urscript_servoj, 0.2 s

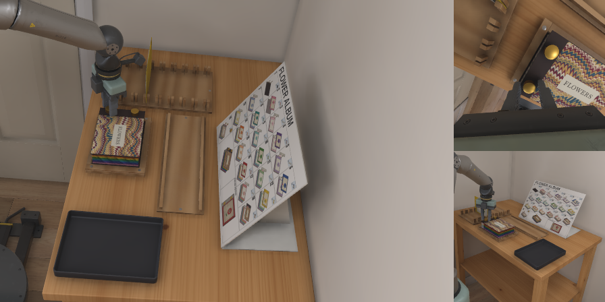R joints -46 20 -17 101 7 60 172, 455 266 64, 0 0 -100, 57 -82 0, 31. Torso joints 330. Camera 633 -842 1093, 10 69 -72, 99 -1 13
servoj([-0.8033, 0.3527, -0.2933, 1.7572, 0.1205, 1.0495, 2.9990])
rq_move(184)
set_torso([0.330])

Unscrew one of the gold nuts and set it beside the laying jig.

servoj([-0.8082, 0.3515, -0.2940, 1.7588, 0.1110, 1.0465, 3.0006])
rq_move(255)
